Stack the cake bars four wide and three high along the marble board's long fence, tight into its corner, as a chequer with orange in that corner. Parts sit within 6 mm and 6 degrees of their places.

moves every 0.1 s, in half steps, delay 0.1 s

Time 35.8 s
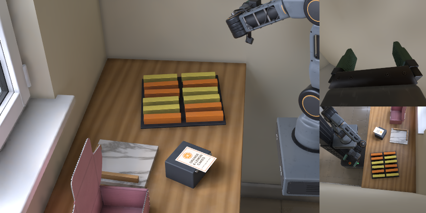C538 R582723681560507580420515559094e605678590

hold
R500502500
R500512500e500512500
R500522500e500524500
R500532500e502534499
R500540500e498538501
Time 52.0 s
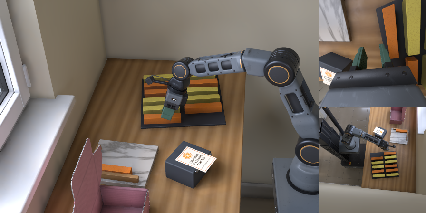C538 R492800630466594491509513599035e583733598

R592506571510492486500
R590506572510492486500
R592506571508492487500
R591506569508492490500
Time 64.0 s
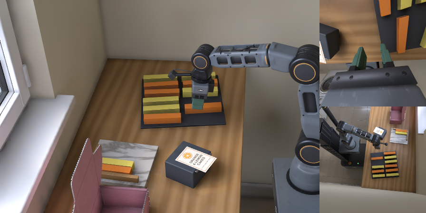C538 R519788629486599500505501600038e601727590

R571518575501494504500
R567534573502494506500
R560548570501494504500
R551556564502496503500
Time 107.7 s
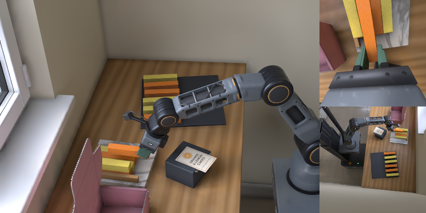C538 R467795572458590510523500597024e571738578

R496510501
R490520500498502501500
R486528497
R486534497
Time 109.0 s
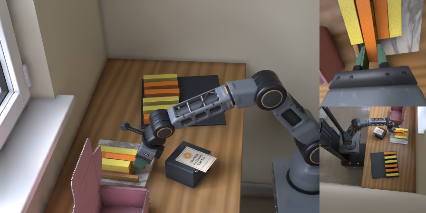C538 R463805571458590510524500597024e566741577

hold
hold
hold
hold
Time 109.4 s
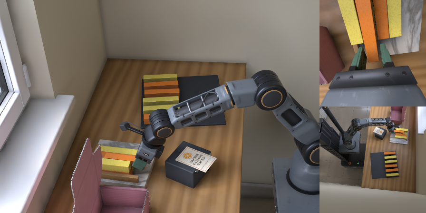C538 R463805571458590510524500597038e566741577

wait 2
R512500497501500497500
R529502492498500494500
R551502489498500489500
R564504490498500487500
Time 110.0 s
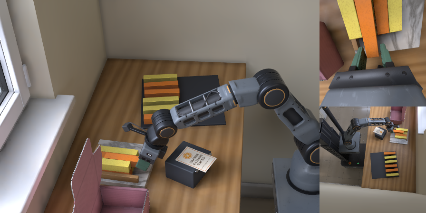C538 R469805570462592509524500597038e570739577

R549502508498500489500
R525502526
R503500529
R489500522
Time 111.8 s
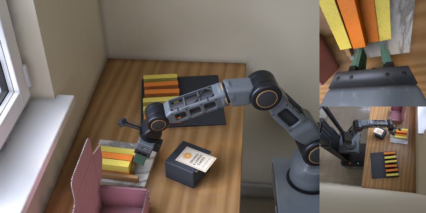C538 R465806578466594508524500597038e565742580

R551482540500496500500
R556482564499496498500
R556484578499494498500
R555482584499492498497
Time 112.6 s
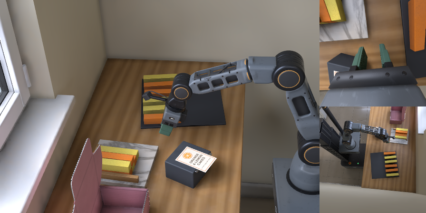C538 R488798610466594504514501599035e585731590

R523496598502490503500
R522502599502490503500
R519506599501492504500
R518508597501492504500
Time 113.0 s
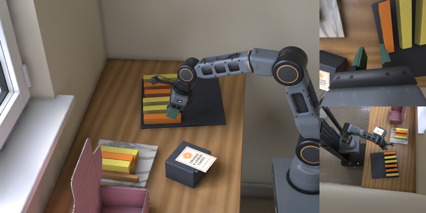C538 R493798631463593502507501600035e586732596

R516510598502492506500
R516510598502492506500
R516510598502494506500
R513512593501496504500
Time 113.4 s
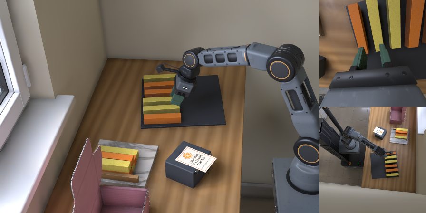C538 R496801653459591500501500600035e583735604

R506514573499496503500
R502514549
R500508524
hold
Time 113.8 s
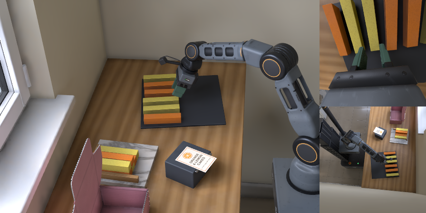C538 R497803665458591499499501600035e580738611

hold
hold
hold
R494514499
R489530498
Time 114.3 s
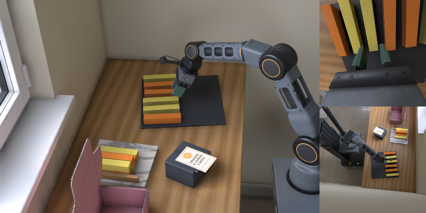C538 R497804665457591499499500600035e580738611

R484542499
R487544499501500502497
R490536500
R494522499
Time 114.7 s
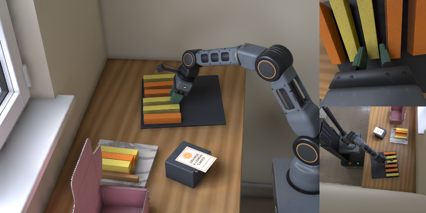C538 R494813665457590500499500600035e577741613

R497512499500500500496
hold
hold
R501498502500500500497
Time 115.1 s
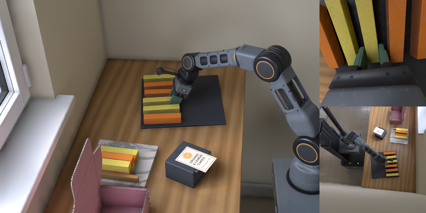C538 R494815665457590500499500600031e576741613

hold
R500500500500500500497
hold
hold
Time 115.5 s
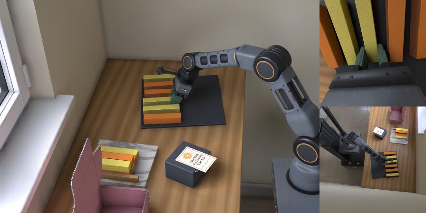C538 R494814665457590500499500600026e576741613

R500500500502500499497
hold
hold
hold
R503492501
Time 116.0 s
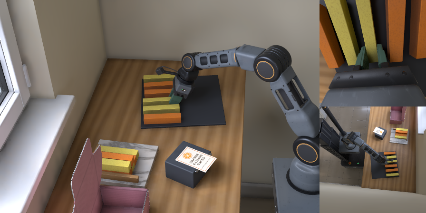C538 R494814665457590500499499600024e576741613

R504480499
R509464499
R513454501
R516456501
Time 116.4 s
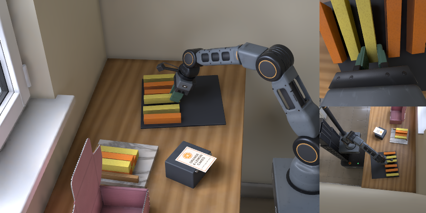C538 R496808665457590500499499600024e579739611

R513464501
R507480500
hold
hold
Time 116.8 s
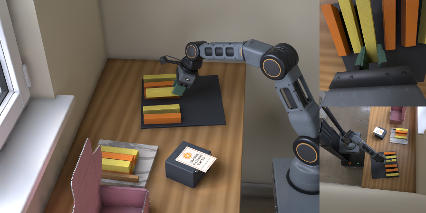C538 R498803665457590500499499600024e581738610

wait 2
R496492476
R491484448500502500500
R485480421499506498500
R479484405499506498500
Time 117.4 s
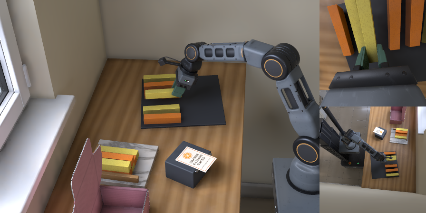C538 R496801657458591501500499600024e583735605

R476486400499508498500
R474486399499508498500
R473488400499508498500
R472488403499510498500
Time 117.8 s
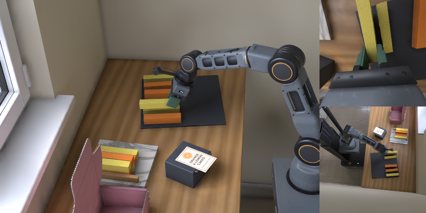C538 R490798635459591503506500600024e585732596

R474490409500510500500
R475492413500508500500
R471492411498508501500
R465494406499510503500
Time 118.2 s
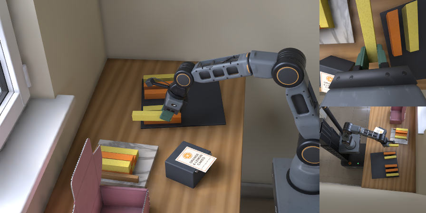C538 R484796615460591506514500599024e584732590

R462494405499510503500
R461494403499508503500
R461496403499508503500
R461498408501506504500
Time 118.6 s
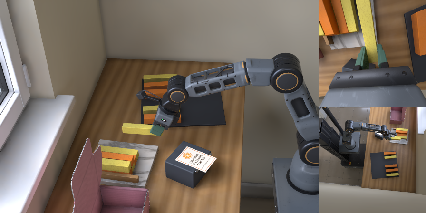C538 R476794593459591509521500598024e579734584

R466502429499504503500
R474504452
R487504477
hold
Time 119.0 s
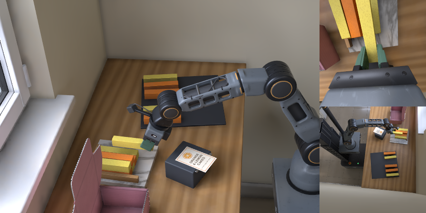C538 R469795579458590510524500597024e573736581

hold
hold
hold
R493510500
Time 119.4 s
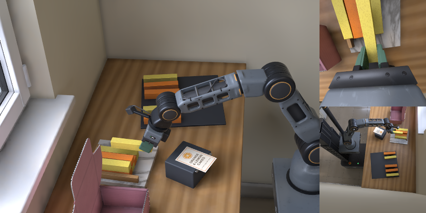C538 R469795579458590510523500597024e574736581

R486524497501500502500
R483534497
R488534496
R491530497
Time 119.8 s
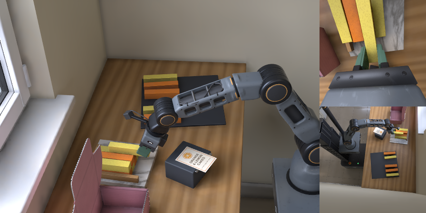C538 R466801579457590510524500597024e570739580

R492522496
R495514496
R498508497500500500514
hold
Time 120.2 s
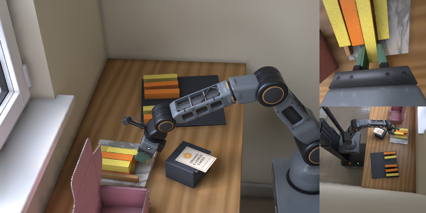C538 R465805578457590510523500597024e568740580

R500500500
hold
hold
hold
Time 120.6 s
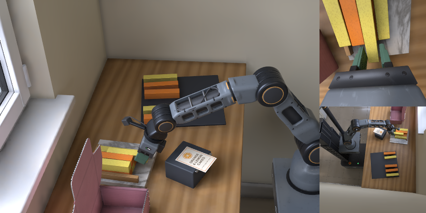C538 R465805578457590510523500597038e568740580

hold
hold
R512500497499500496500
R529502492498500494500
R551502489498500489500
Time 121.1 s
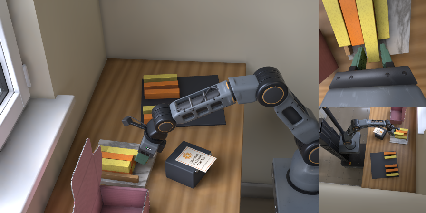C538 R467805577459591510523500597038e570739580

R564502490497500488500
R549502508498500489500
R525502526
R503502529
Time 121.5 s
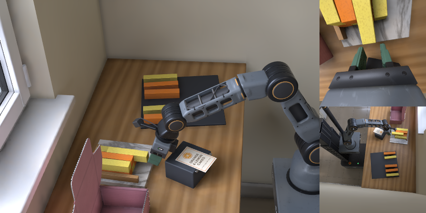C538 R477806578466594508523500597038e576735581

R490500521
R471500515
R457500512
R455500512
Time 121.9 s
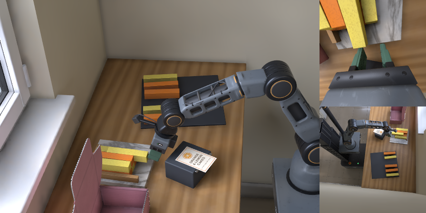C538 R474806582466594508523500597038e571738582

R461500510
R471500508
R483500504
R489498502
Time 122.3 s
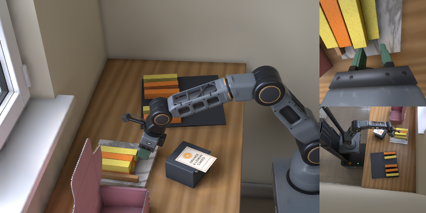C538 R466806584466594508523500597038e566741582

hold
hold
hold
R516496506
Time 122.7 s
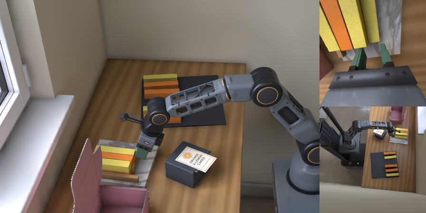C538 R465806584466594508523500597038e565742582

R536490517
R554478543500496500500
R562474566500492500500
R565472581499490503500
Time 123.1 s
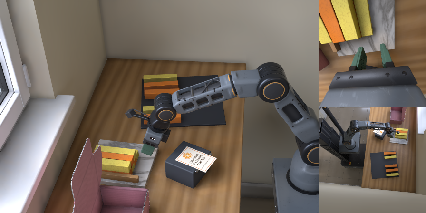C538 R474803591466594508521500598038e575735585

R562474584499490503500
R560474585501488502500
R561476586501488502500
R558484589499488503500
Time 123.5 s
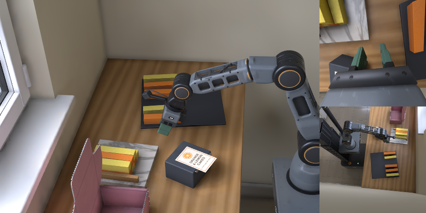C538 R488797609463593504513500599038e589730590

R550496592501488504500
R535516594502488506500
R524530592502490506500
R510538571501494504500
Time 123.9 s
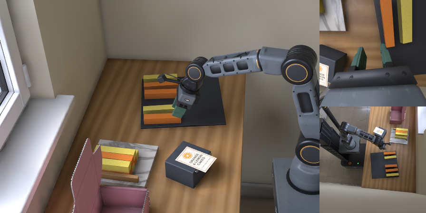C538 R498798630458591501504501600038e592730594

R499534544
R496520522
hold
hold
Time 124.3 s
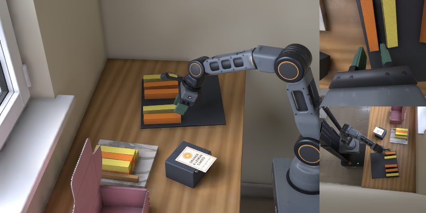C538 R498804638457590500502501600038e589731597

hold
R494514499502498499500
R487528499
R483540500
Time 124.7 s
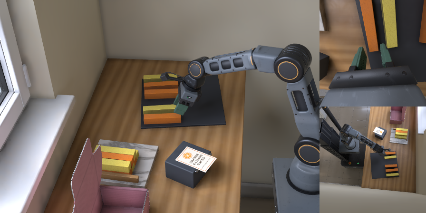C538 R498805638458591501501500600038e587732598

R486542500500500500497
R492536498
R494524499
R497512499500500500496
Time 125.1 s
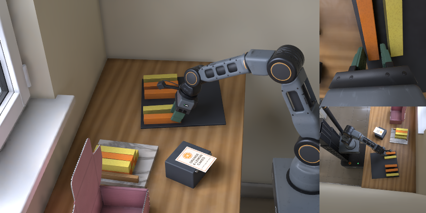C538 R495814638458591501501500600035e583734600

R500502500
hold
R500500500500500500497
hold
